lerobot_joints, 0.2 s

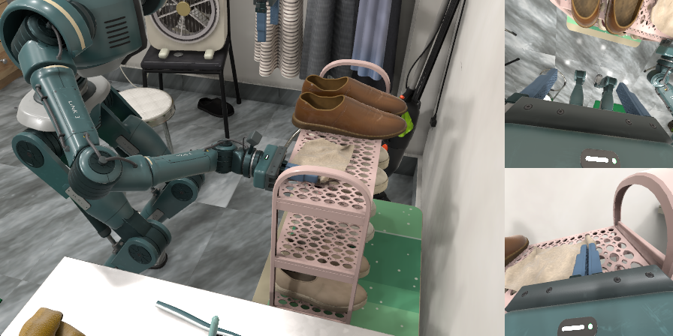R joints 48 38 -79 92 -40 -57 105, 627 -176 782, 100 -1 -4, -1 -100 0, 3. L joints 108 34 -87 98 -73 101 -114, 441 127 986, 0 0 -100, 0 -100 0, 110. Torso joints 270. Camera 744 -1042 1452, -23 77 -60, 96 28 0
{"right_j1.pos": 48.0, "right_j2.pos": 37.7, "right_j3.pos": -79.5, "right_j4.pos": 92.2, "right_j5.pos": -40.4, "right_j6.pos": -56.8, "right_j7.pos": 105.4, "right_grip.pos": 2, "left_j1.pos": 108.2, "left_j2.pos": 34.2, "left_j3.pos": -86.6, "left_j4.pos": 97.9, "left_j5.pos": -72.9, "left_j6.pos": 101.2, "left_j7.pos": -114.2, "left_grip.pos": 100, "t1.pos": 269.9}

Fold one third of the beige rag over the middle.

{"right_j1.pos": 48.9, "right_j2.pos": 37.8, "right_j3.pos": -80.9, "right_j4.pos": 92.3, "right_j5.pos": -39.8, "right_j6.pos": -57.2, "right_j7.pos": 103.1, "right_grip.pos": 4, "left_j1.pos": 108.2, "left_j2.pos": 34.2, "left_j3.pos": -86.6, "left_j4.pos": 97.8, "left_j5.pos": -73.0, "left_j6.pos": 101.2, "left_j7.pos": -114.3, "left_grip.pos": 100, "t1.pos": 270.2}
